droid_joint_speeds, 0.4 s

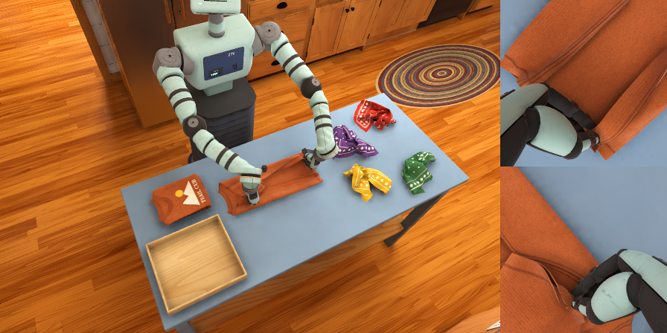R joints 78 19 -65 35 104 -96 58, 584 -110 873, -60 0 -80, 80 0 -60, 0, tips 11 38 102, 17 45 105, 3 45 104. L joints 71 30 -63 39 123 -118 62, 516 208 868, -83 0 -55, -55 0 83, 0, tips 13 -34 103, 18 -45 106, 3 -42 103. Torso joints 280. Base. Camera 1193 -445 2098, -50 27 -82, 44 90 3

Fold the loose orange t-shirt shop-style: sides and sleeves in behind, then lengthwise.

[0.00, 0.02, -0.01, 0.03, -0.05, 0.07, -0.01, 0.80, -0.006, -0.088, 0.033, 0.004, 0.069, 0.022, -0.001, 0.045, 0.011, -0.02, 0.08, 0.00, 0.19, -0.08, 0.11, 0.03, 0.80, -0.009, 0.088, 0.034, 0.005, -0.074, 0.023, -0.001, -0.048, 0.014, 0.000, 0.000, 0.000, 0.000]
